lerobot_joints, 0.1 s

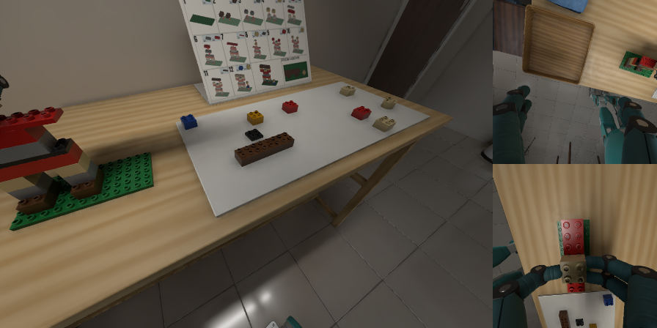R joints 110 21 -85 70 99 -80 86, 492 78 912, -1 1 -100, 97 -24 -1, 26, tips 0 -23 129, 12 19 130, -12 19 130. L joints 106 93 -68 96 -71 106 -60, 441 400 1124, 0 0 -100, 0 -100 0, 126, tips 0 75 145, 12 -74 147, -12 -74 147. Torso joints 455. Base. Head -39 46. Camera 169 -51 1000, 54 -44 -72, -63 -78 0
{"right_j1.pos": 109.7, "right_j2.pos": 20.8, "right_j3.pos": -85.4, "right_j4.pos": 70.5, "right_j5.pos": 99.2, "right_j6.pos": -80.5, "right_j7.pos": 85.6, "right_grip.pos": 20, "right_thumb_x.pos": 0.0, "right_thumb_y.pos": -23.2, "right_thumb_z.pos": 129.0, "right_index_x.pos": 11.5, "right_index_y.pos": 19.5, "right_index_z.pos": 129.8, "right_middle_x.pos": -11.5, "right_middle_y.pos": 19.4, "right_middle_z.pos": 130.2, "left_j1.pos": 106.4, "left_j2.pos": 93.4, "left_j3.pos": -68.3, "left_j4.pos": 95.5, "left_j5.pos": -71.5, "left_j6.pos": 105.6, "left_j7.pos": -60.3, "left_grip.pos": 100, "left_thumb_x.pos": 0.0, "left_thumb_y.pos": 75.1, "left_thumb_z.pos": 145.4, "left_index_x.pos": 11.5, "left_index_y.pos": -74.0, "left_index_z.pos": 146.6, "left_middle_x.pos": -11.5, "left_middle_y.pos": -74.0, "left_middle_z.pos": 146.6, "t1.pos": 455.1, "forward.pos": 0.0, "left.pos": 0.0, "turn_left.pos": 0.0, "pan.pos": -38.9, "tilt.pos": 45.7}

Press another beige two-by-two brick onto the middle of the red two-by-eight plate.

{"right_j1.pos": 109.1, "right_j2.pos": 19.7, "right_j3.pos": -85.5, "right_j4.pos": 68.5, "right_j5.pos": 99.5, "right_j6.pos": -81.0, "right_j7.pos": 84.6, "right_grip.pos": 9, "right_thumb_x.pos": 0.0, "right_thumb_y.pos": -7.2, "right_thumb_z.pos": 120.6, "right_index_x.pos": 11.5, "right_index_y.pos": 5.9, "right_index_z.pos": 123.6, "right_middle_x.pos": -11.5, "right_middle_y.pos": 5.9, "right_middle_z.pos": 123.5, "left_j1.pos": 106.4, "left_j2.pos": 93.5, "left_j3.pos": -68.3, "left_j4.pos": 95.5, "left_j5.pos": -71.5, "left_j6.pos": 105.6, "left_j7.pos": -60.3, "left_grip.pos": 100, "left_thumb_x.pos": 0.0, "left_thumb_y.pos": 75.1, "left_thumb_z.pos": 145.4, "left_index_x.pos": 11.5, "left_index_y.pos": -74.0, "left_index_z.pos": 146.6, "left_middle_x.pos": -11.5, "left_middle_y.pos": -74.0, "left_middle_z.pos": 146.6, "t1.pos": 455.1, "forward.pos": 0.0, "left.pos": 0.0, "turn_left.pos": 0.0, "pan.pos": -38.8, "tilt.pos": 45.7}
